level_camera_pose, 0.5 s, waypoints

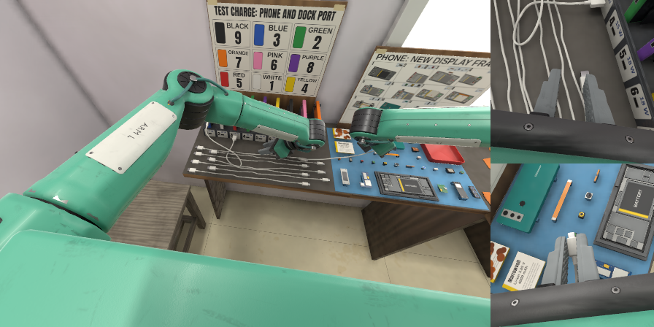R 453 504 435, 66 71 24, 34 1 -94, 11. L 72 572 488, -62 71 33, 48 1 88, 27. Base. Camera 631, 0 81 59, 100 0 0
R613626359566571524534501406011 L518643372438571533548501588027 B500500500

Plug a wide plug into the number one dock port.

R614626359566571524533501405000 L519648374439571534548500588027
